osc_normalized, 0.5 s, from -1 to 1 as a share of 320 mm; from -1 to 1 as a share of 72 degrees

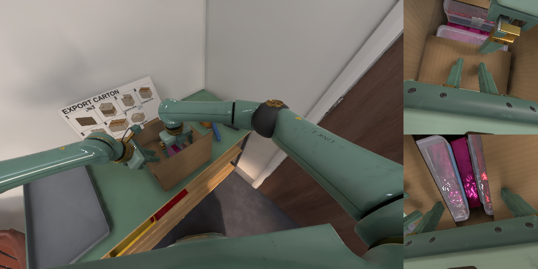R 473 50 143, 0 1 -100, 54 -84 0, 110. L 435 148 155, 32 -48 -82, -83 -56 -1, 29. Base. Head -7 50. Camera 128 -9 633, 64 -8 -77, -12 -99 0

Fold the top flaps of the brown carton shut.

[0.000, 0.000, 0.000, 0.000, 0.000, 0.000, -1.00, 0.101, 0.118, 0.335, 0.020, -0.030, -0.005, 1.00, 0.000, 0.000, 0.000, 0.000, 0.000]
